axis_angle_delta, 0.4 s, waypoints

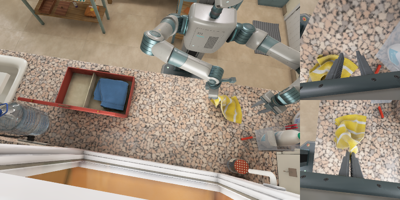R 545 81 1071, 3 37 -93, 100 -7 0, 5. L 550 385 996, 0 0 -100, 71 71 0, 41. Base. Camera 940 -261 1987, -31 -5 -95, -17 98 1

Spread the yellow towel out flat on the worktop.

right position: 0.0 0.0 0.0; rotation: 0.23 -0.96 -0.16 0.1; gripper: 0.3
left position: 1.1 -1.4 -0.1; rotation: -0.02 0.02 -1.00 6.3
base: 0.0 0.0 0.0
